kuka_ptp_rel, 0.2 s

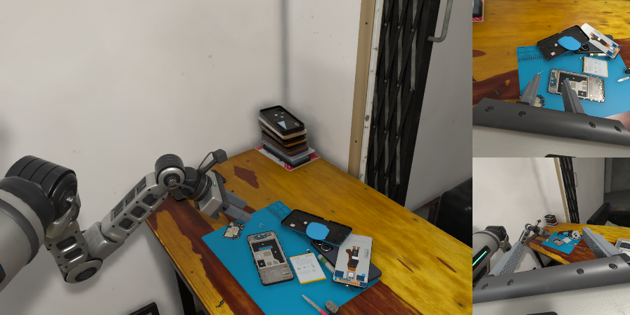R joints 46 26 2 110 -68 86 -22, 401 -118 398, 2 100 -7, 100 -3 -6, 110. L joints -19 17 52 133 -147 83 -4, 308 509 90, 64 34 -69, 42 -90 -5, 40. Torso joints 340. Camera 513 -225 699, -24 82 -52, 97 23 -8

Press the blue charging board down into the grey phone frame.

L: PTP_REL {A1 -1.79, A2 -1.33, A3 3.37, A4 4.42, A5 2.49, A6 2.69, A7 0.05}
